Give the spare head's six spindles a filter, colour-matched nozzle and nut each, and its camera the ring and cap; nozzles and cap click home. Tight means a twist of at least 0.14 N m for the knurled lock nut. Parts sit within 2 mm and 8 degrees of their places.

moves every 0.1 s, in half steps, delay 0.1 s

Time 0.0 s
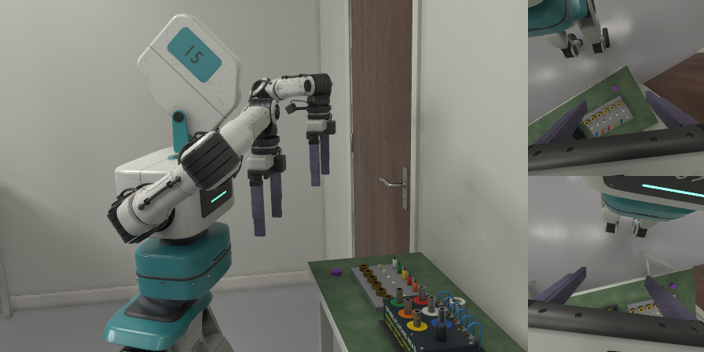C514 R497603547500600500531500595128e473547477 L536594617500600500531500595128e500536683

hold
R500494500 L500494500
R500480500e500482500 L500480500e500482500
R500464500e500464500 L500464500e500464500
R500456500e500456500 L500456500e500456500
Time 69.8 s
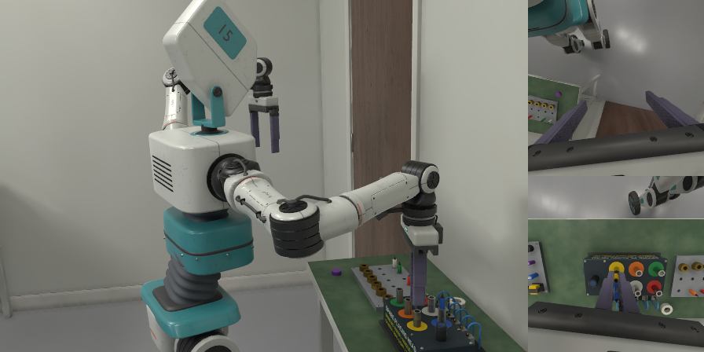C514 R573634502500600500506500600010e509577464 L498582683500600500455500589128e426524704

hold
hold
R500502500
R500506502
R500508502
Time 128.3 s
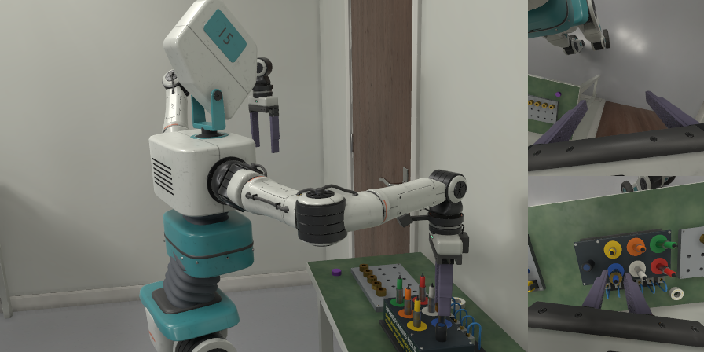C514 R587640504500600500508500600035e520574468 L498582683500600500455500589128e426525704

R500500500500436498500
R500500500500476500500
hold
R500500500500500500482
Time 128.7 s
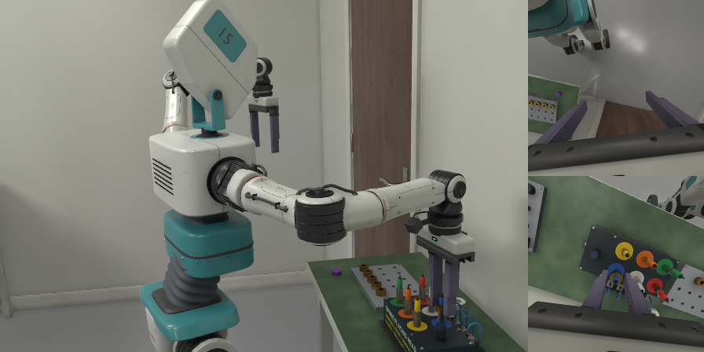C514 R587640504500600501469500595035e520573468 L498582683500600500455500589128e426525704

hold
hold
hold
hold
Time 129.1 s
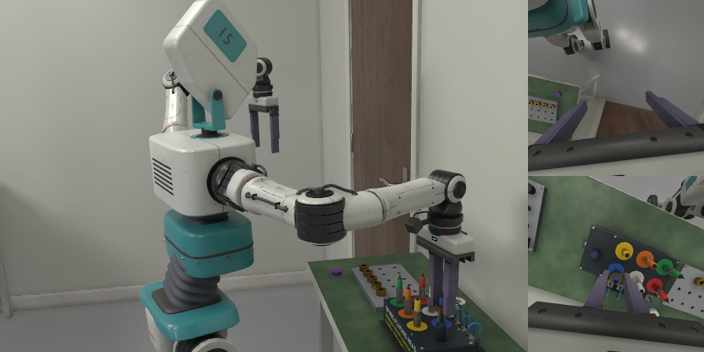C514 R586640504500600501469500595026e520573468 L498582683500600500455500589128e426525704

hold
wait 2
R500500500500546500500
R500500500500592500500
R500500500500610500500
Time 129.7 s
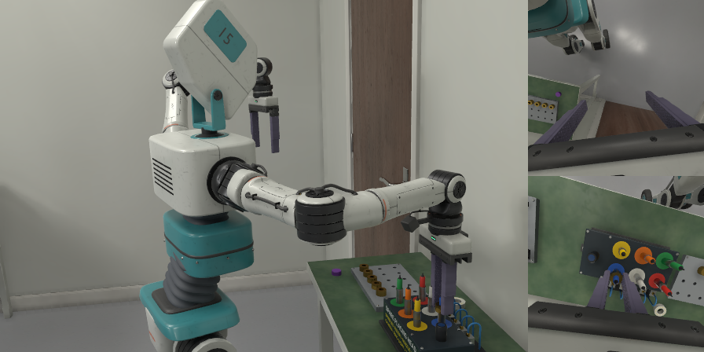C514 R587640504500600500492500600026e520573468 L498582683500600500455500589128e426525704

R500500500500610502500
R500500502500610502500
R500500502500610500500
R500500502500610500500
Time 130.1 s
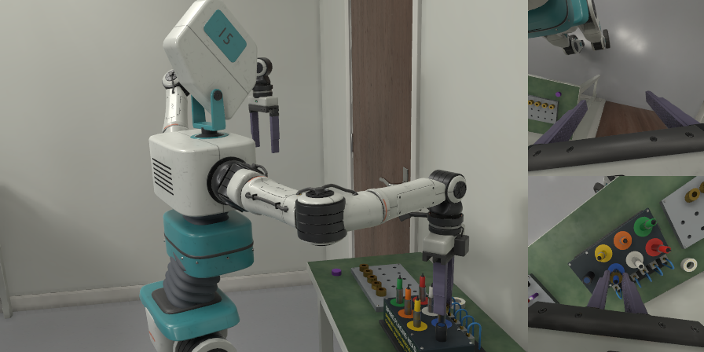C514 R586640504500600500568500574026e520573468 L498582683500600500455500589128e426525704

R500500502500612500500
R502500502500612500500
R502500502500610500500
R502500502500610500500
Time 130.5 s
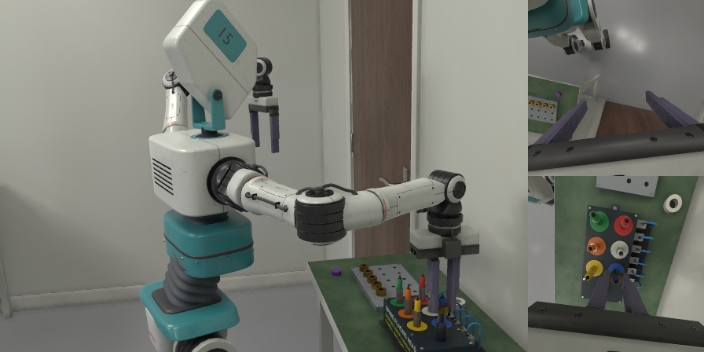C514 R586640504500600500600500499026e520573468 L498582683500600500455500589128e426525704

R502500502500610500500
R504500502502610500500
R504500502502610500500
R504500502500610498500
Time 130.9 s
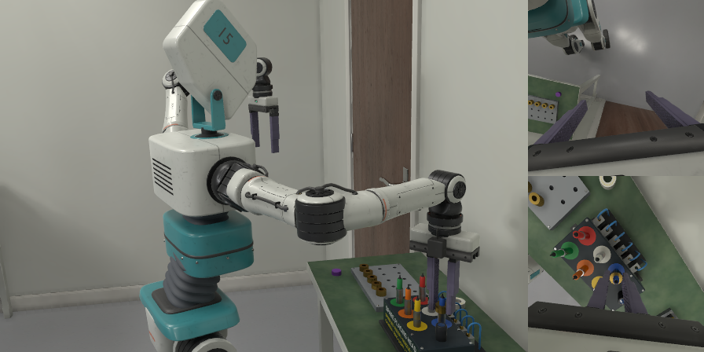C514 R586640504500600500567500426026e520573468 L498582683500600500455500589128e426525704

R504500502500612498500
R504500502500612500500
R504500502500610500500
R504500500500610498500
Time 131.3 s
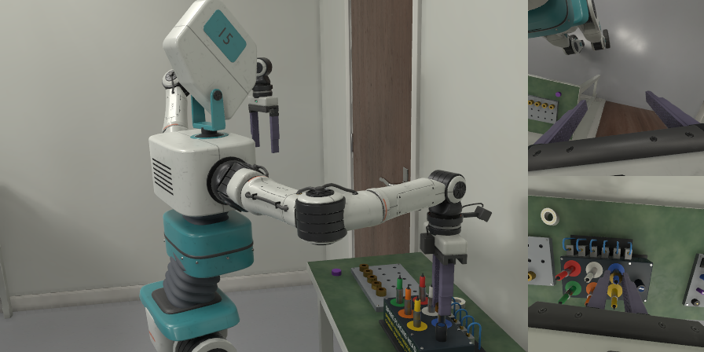C514 R586640504499600500491500400026e520573469 L498582683500600500455500589128e426525704

R504500500500610498500
R504500500500610498500
R504500500500612500500
R504500500500612500500
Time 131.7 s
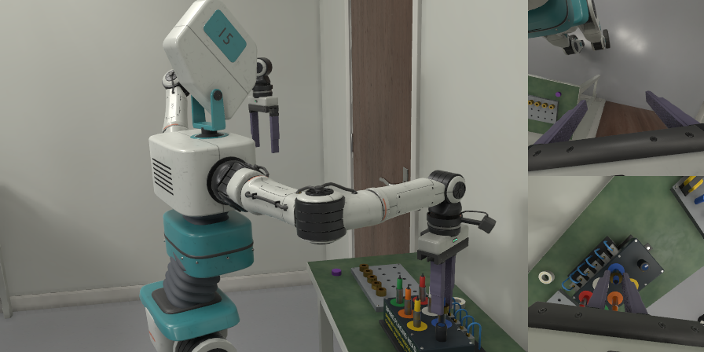C514 R586640504500600500421500439026e520573468 L498582683500600500455500589128e426525704

R504500500498610500500
R504500498498610500500
R502500498500610500500
R502500498500610500500
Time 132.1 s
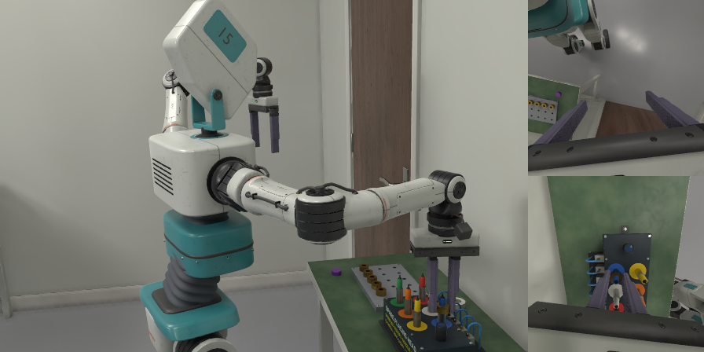C514 R586640504500600500402500517026e520573469 L498582683500600500455500589128e426525704

R502500498500604500510
R502500500500566500509
hold
hold
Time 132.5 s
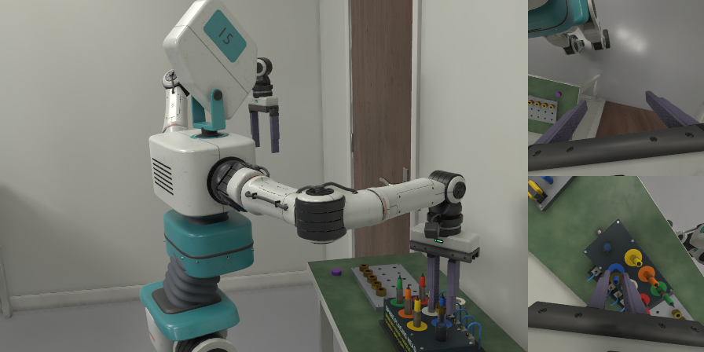C514 R586640504500600500429500570026e520573468 L498582683500600500455500589128e426525704

R500500500500500500500
hold
R500500500500492500500
R500500498500454500500
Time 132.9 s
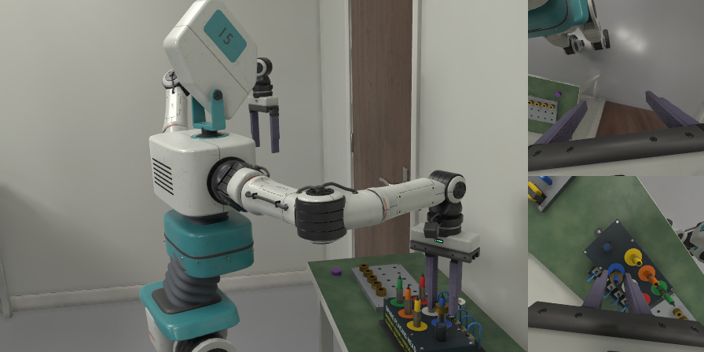C514 R587640504500600500428500570035e520573468 L498582683500600500455500589128e426525704

R500500500500412500500
R500500500500394500500
R500502500500390500500
R500502500500390500500
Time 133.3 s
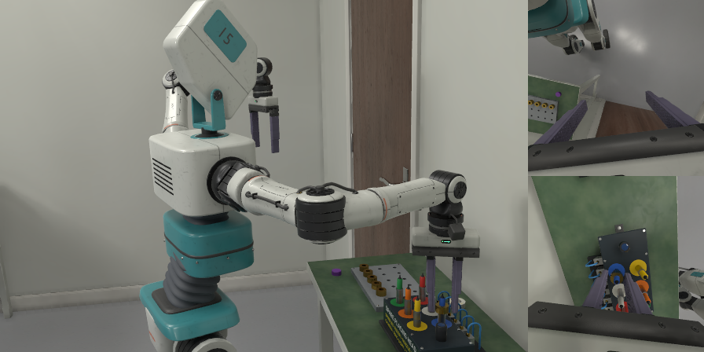C514 R587640504500600500401500513035e520573469 L498582683500600500455500589128e426525704

R500500500500390498500
R500500500500390498500
R500500500498390500500e502506500
R500500500500390500500
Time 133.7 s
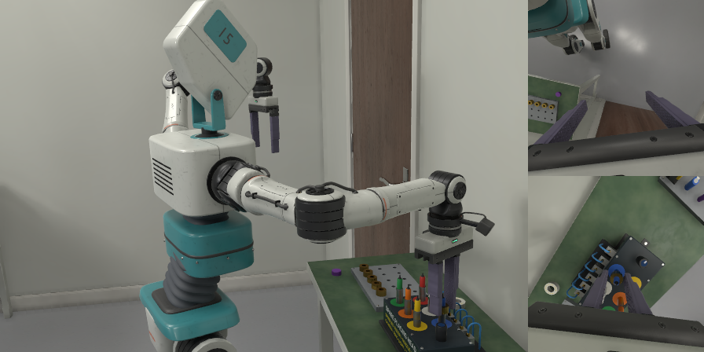C514 R587640504500600500423500436035e520572468 L498582683500600500455500589128e426525704

R500500500500390500500
R500498498500390500500
R500500500500390500500
R500500500500390500500
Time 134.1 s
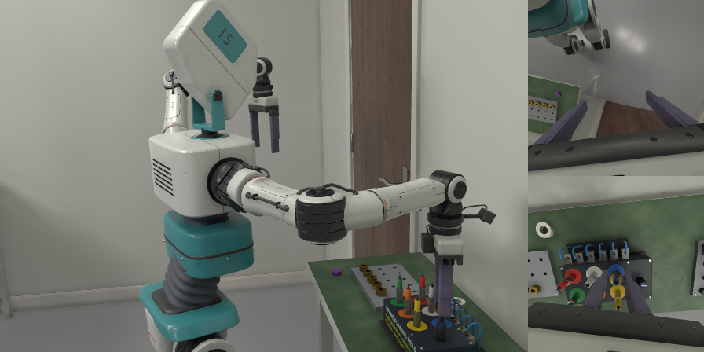C514 R587640504500600500495500400035e520573469 L498582683500600500455500589128e426525704

R500500500500388498500
R500500500500390500500
R500500500500390500500
R500500500500390500500
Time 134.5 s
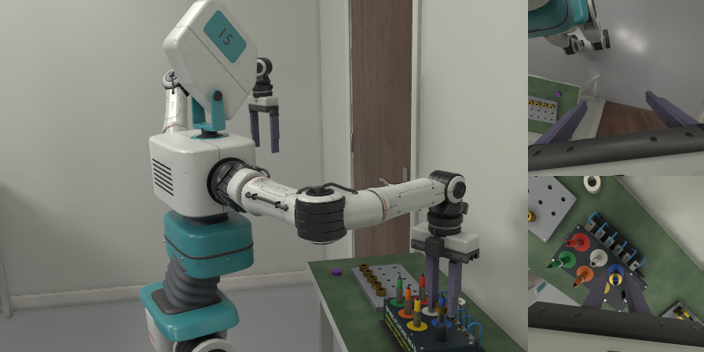C514 R587640504500600500570500429035e520573469 L498582683500600500455500589128e426525704

R500500500500390500500
R500500500500390500500
R500500500500390500500
R500500500500390500500
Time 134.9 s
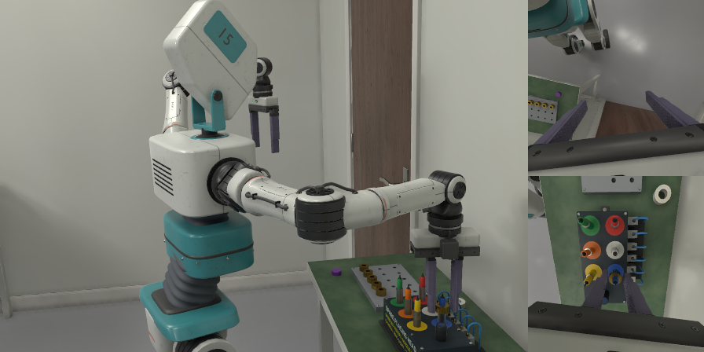C514 R587640504500600500600500504035e520573468 L498582683500600500455500589128e426525704

R500500500500390500500
R500500500500390500500
R500500500500390500500
R500500500500390500500
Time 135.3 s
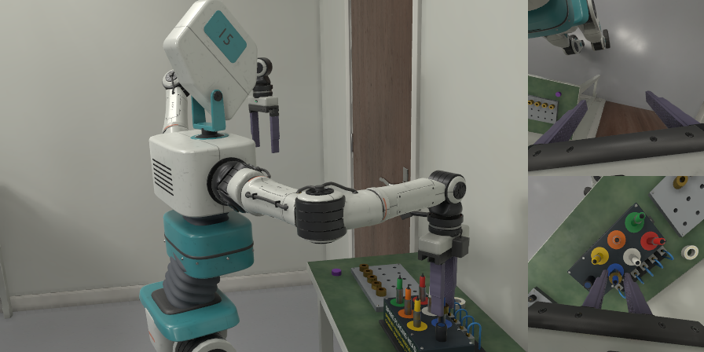C514 R587640504500600500565500576035e520573468 L498582683500600500455500589128e426525704

R500500500500390500500
R500500500498388500500e500508500 Le500500502
R500500500498396500500
R500500502500436500500
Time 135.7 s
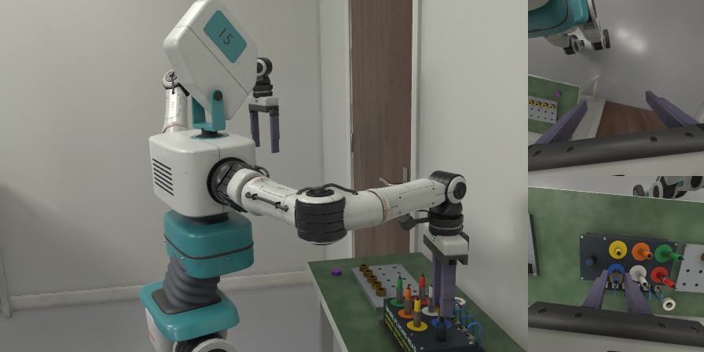C514 R587640504500600500488500599035e520573468 L498582683500600500455500589128e426525704

R498502500500478500500
hold
R500500500500500500482
R500500500
hold
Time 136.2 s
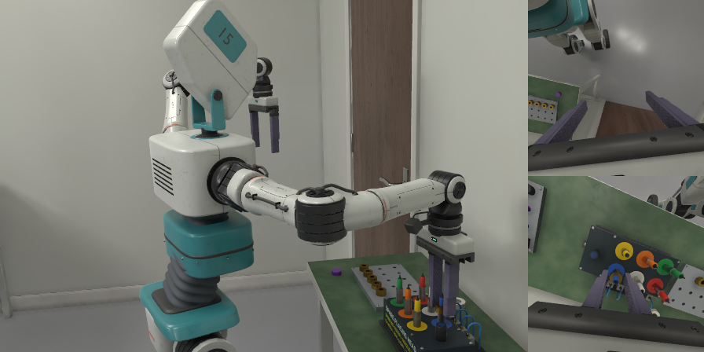C514 R587640504500600500470500595035e520573468 L498582683500600500455500589128e426525704

hold
hold
hold
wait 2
R500500500500546500500
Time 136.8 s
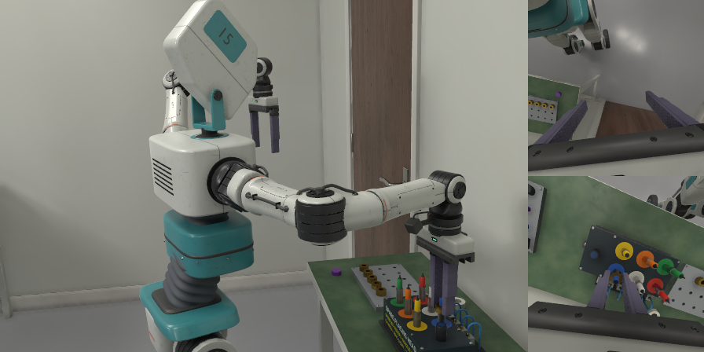C514 R587640504500600500470500595026e520573468 L498582683500600500455500589128e426525704

R500500500500592500500
R500500500500610500500
R500500500500610500500
R500500502500610500500
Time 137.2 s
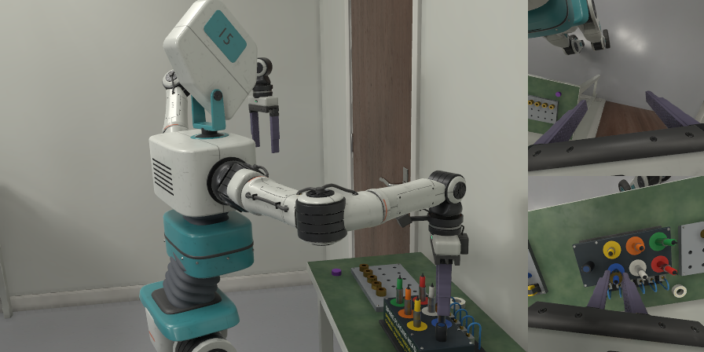C514 R587640504500600500533500594026e520573468 L498582683500600500455500589128e426525704

R500500502500610500500
R500500502500610500500
R500500502500610500500
R502500502500610500500
